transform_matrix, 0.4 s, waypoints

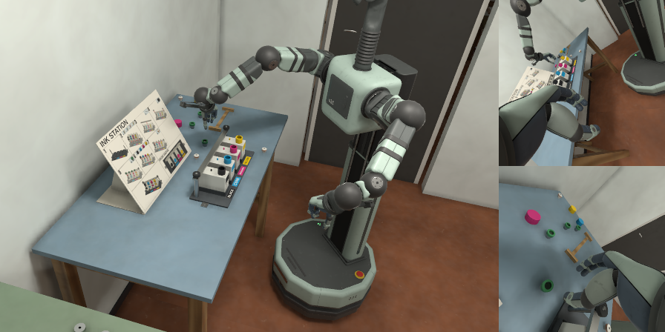R 535 -309 936, 0 0 -100, -62 -78 0, 42, tips 13 12 104, 20 66 106, 5 67 105, -8 34 55. L 454 429 1011, 0 0 -100, 0 100 0, 39, tips 13 -14 105, 20 -65 105, 5 -65 105, -8 -34 56. Base. Camera 1070 1144 1864, -37 -72 -59, -91 41 7
right matrix: 0.781 -0.625 -0.005 0.535 -0.625 -0.781 0.003 -0.309 -0.006 0.001 -1.000 0.936; gripper: 0.042; thumb: 0.013 0.012 0.104; index: 0.020 0.066 0.106; middle: 0.005 0.067 0.105; ring: -0.008 0.034 0.055
left matrix: -1.000 0.003 0.003 0.454 0.003 1.000 0.001 0.429 -0.003 0.001 -1.000 1.011; gripper: 0.039; thumb: 0.013 -0.014 0.105; index: 0.020 -0.065 0.105; middle: 0.005 -0.065 0.105; ring: -0.008 -0.034 0.056
base: 0.000 0.000 0.000

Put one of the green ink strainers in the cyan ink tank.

right matrix: 0.867 -0.498 -0.004 0.547 -0.498 -0.867 0.000 -0.315 -0.004 0.002 -1.000 0.881; index: 0.020 0.067 0.106; ring: -0.008 0.034 0.056
left matrix: -1.000 0.004 0.002 0.454 0.004 1.000 0.001 0.429 -0.002 0.001 -1.000 1.011; gripper: 0.038
